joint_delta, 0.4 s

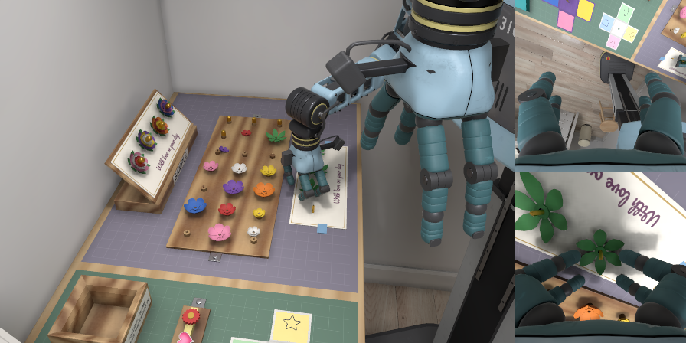R joints -25 38 -11 123 -152 87 109, 276 -270 -2, 0 0 -100, -16 99 0, 42, tips 19 -29 114, 19 29 113, -19 28 113, -19 -28 113. L joints 140 63 -105 124 -54 103 -28, 330 220 440, 0 0 -100, 0 -100 0, 112, tips 19 66 131, 19 -66 131, -19 -66 131, -19 66 131. Torso joints 786. Base. Camera 534 523 715, -15 -77 -62, -98 20 -2

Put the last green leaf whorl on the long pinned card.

R485529549543545532489494t500503499i500497498m500498499r500502499 L500499500500500500500500 B500500500
